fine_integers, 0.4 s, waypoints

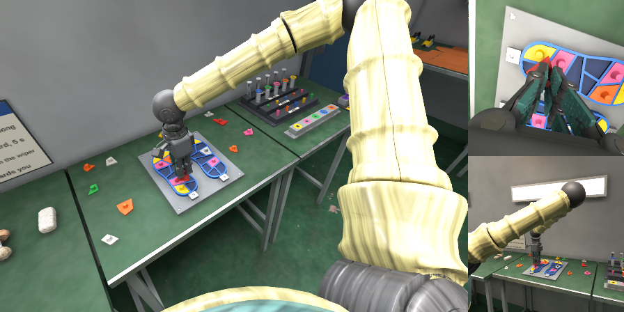R 636 -182 941, -1 1 -100, 99 10 -1, 7. Base. Camera 120 -46 1481, 61 -39 -69, -54 -84 0
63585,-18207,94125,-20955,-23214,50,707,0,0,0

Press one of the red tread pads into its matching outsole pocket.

68889,-26893,93401,-28175,-13812,116,20,-1,0,-4
